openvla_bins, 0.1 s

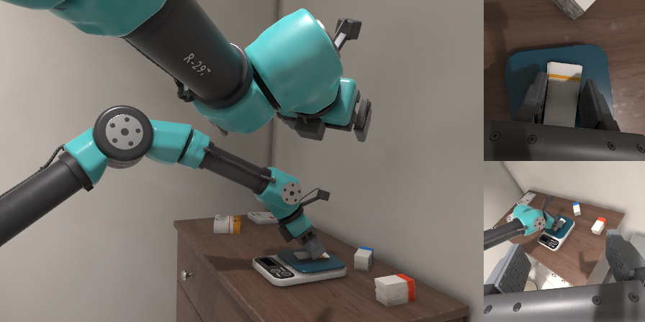R 128 -60 586, 38 25 89, 88 21 -43, 94. L 182 221 997, 56 81 19, 13 14 -98, 42. Camera 1353, 4 -99 -13

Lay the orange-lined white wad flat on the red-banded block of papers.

128 128 128 128 128 128 255 121 116 133 128 128 128 75
